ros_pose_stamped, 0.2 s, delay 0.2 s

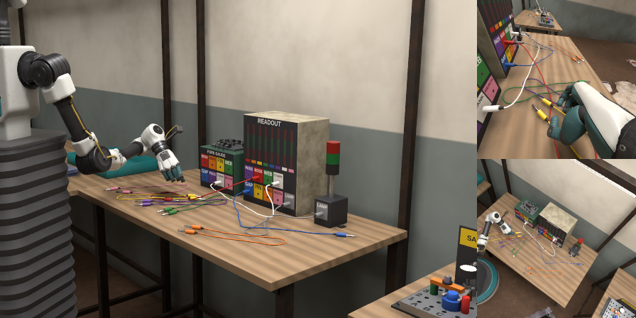R 376 -467 915, 26 -36 -90, -81 -59 0, 12, tips 17 28 106, 17 66 108, 6 43 74, -10 40 66, -22 39 59. Base. Camera -1409 -1432 1435, 90 37 -21, 38 -92 0
pose: {position: {x: 0.3757, y: -0.4675, z: 0.9154}, orientation: {x: 0.868, y: -0.441, z: 0.204, w: 0.103}}
gripper: {position: 0.0117}
thumb: {thumb_x: 0.0173, thumb_y: 0.0280, thumb_z: 0.1062}
index: {index_x: 0.0173, index_y: 0.0661, index_z: 0.1078}
middle: {middle_x: 0.0061, middle_y: 0.0434, middle_z: 0.0743}
ring: {ring_x: -0.0097, ring_y: 0.0401, ring_z: 0.0658}
little: {little_x: -0.0216, little_y: 0.0392, little_z: 0.0592}
base: {forward: 0.0000, left: 0.0000, turn_left: 0.000}

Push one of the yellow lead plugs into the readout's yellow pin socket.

pose: {position: {x: 0.3907, y: -0.4971, z: 0.8790}, orientation: {x: 0.868, y: -0.440, z: 0.207, w: 0.106}}
gripper: {position: 0.0120}
thumb: {thumb_x: 0.0172, thumb_y: 0.0280, thumb_z: 0.1062}
index: {index_x: 0.0173, index_y: 0.0652, index_z: 0.1076}
middle: {middle_x: 0.0061, middle_y: 0.0436, middle_z: 0.0746}
ring: {ring_x: -0.0098, ring_y: 0.0401, ring_z: 0.0655}
little: {little_x: -0.0213, little_y: 0.0390, little_z: 0.0586}
base: {forward: 0.0000, left: -0.0001, turn_left: 0.000}
